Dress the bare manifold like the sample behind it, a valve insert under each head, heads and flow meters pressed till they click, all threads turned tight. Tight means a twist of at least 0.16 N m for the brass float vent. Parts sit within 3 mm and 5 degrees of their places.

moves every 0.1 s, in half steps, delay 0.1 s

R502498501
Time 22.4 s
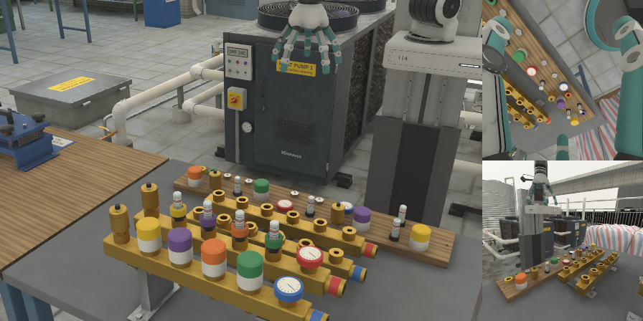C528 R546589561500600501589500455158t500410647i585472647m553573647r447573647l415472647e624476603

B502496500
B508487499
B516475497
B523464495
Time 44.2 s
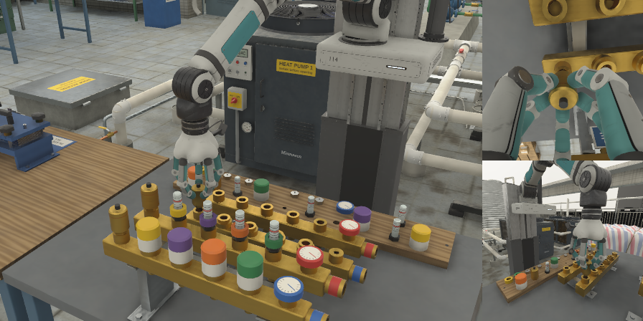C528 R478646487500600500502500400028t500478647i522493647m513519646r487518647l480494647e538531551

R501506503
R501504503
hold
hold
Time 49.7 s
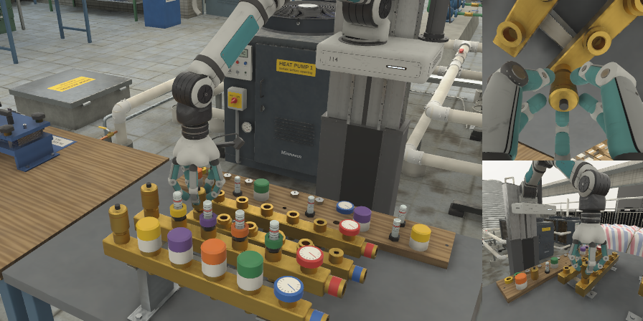C528 R478648487500600500452500412041t500472647i527491646m517523646r483523646l472491646e538532551

R502498501500394500500
R501498503500394500500
R501498503499394502500
R501498503499394502500
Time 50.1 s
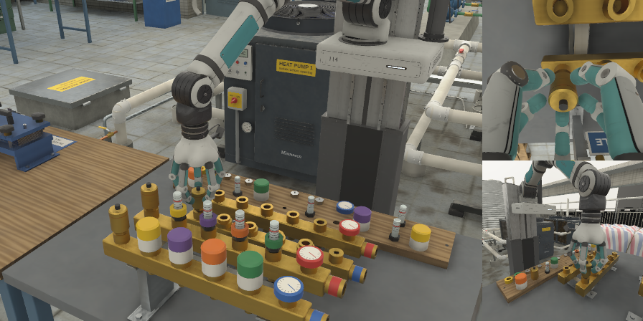C528 R478648487500600500529500404041t500472647i527491646m517523646r483523646l472491646e538532551

R502498501499394502500
R502498501500396500500
R501498503502396501500
R501498503499394502500
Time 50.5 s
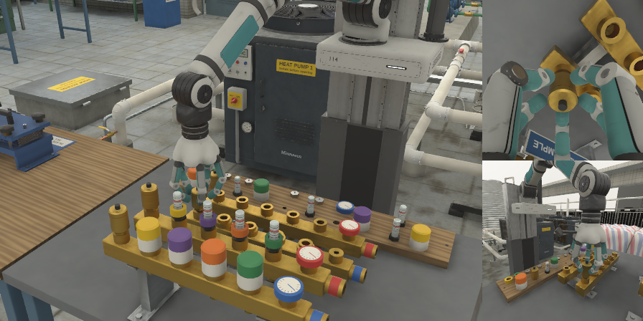C528 R478648487500600500588500453041t500472647i527491646m517523646r483523646l472491646e538532551

R502498501499394502500
R501496503500394500500
R501498503500394500500
R501498503500412500500
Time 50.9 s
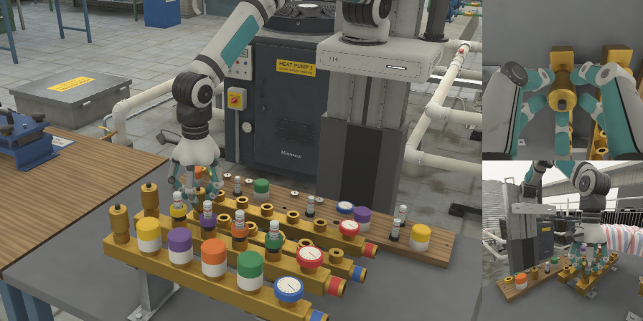C528 R478648487500600500595500530041t500472647i527491646m517523646r483523646l472491646e538532551

R502498501500438500500
R502498501499464502500
hold
hold
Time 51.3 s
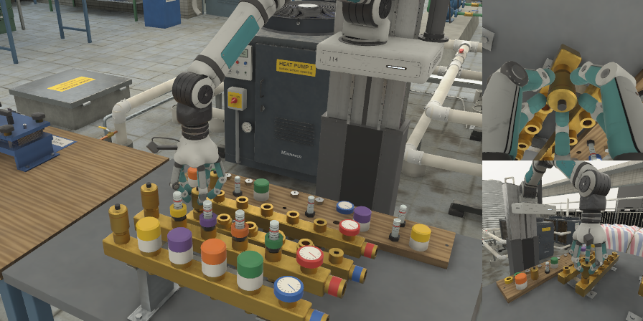C528 R478648487500600500582500558041t500472647i527491646m517523646r483523646l472491646e538532551

R501498503500506500500t500501500r501500500
R501498503500512500500t500505500i497501500m498497500r503497500l503501500
R501498503500518500500t500505500i496502500m497496500r503496500l504501500
R502498501500530500500t500505500r503496500l504501500
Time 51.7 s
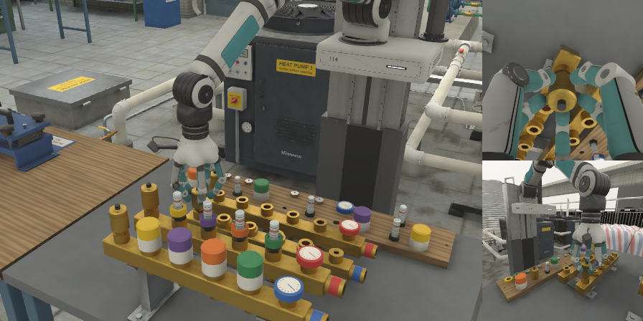C528 R478648487500600500586500551035t500475647i525492646m515521647r485521647l474492646e538532551

R502498501498560499500t500505500i496501500m497496500r503496500l504501500
R501498503498590499500t500501500i496501500m497496500r500499500l504501500
R501498503501604498500i496501500m500499500l504501500
R501498503501606498500i496502500r499500499l500500499
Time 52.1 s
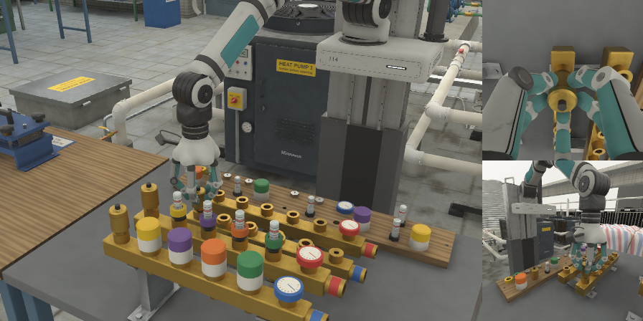C528 R478648487500600500600500495032t500477647i521493647m514519647r486520647l477493647e538532551

R501498503500606500500t500506498i497502499m496496498r504494498l504501498
R501498503500606500500t500509496i492503495m493491495r507490495l509503495
R502498501500606500500t500512494i487505492m489487492r510486492l514504493
R502498501500606500500t500511495
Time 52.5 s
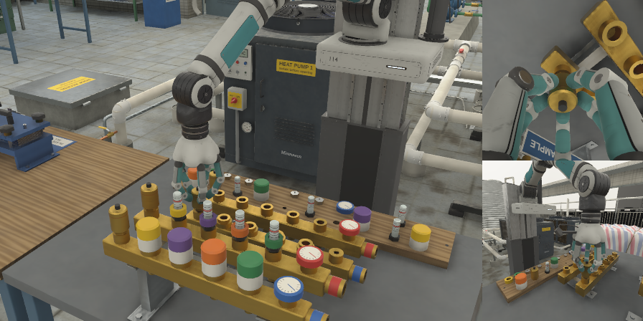C528 R478648487500600500566500425029t500479646i520493646m514518647r486520647l478493646e538532551

R500496500500606500500t500510495
R500496500500606500500
R499496502500606500500l512504494
R499496502500606500500
